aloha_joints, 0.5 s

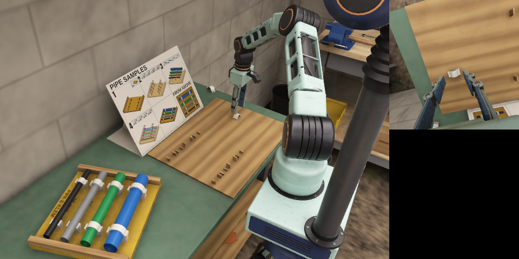R joints 67 59 24 74 -27 52 -32, 402 -480 73, 0 0 -100, 6 100 0, 53. Torso joints 432. Base. Camera -70 749 943, 38 -69 -61, -87 -50 2
[1.161, 1.032, 0.427, 1.300, -0.472, 0.904, -0.563, 0.38, 0.432, 0.000, 0.000, 0.000]

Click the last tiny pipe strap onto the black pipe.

[1.148, 1.089, 0.405, 1.287, -0.484, 0.856, -0.559, 0.38, 0.432, 0.000, 0.000, 0.000]
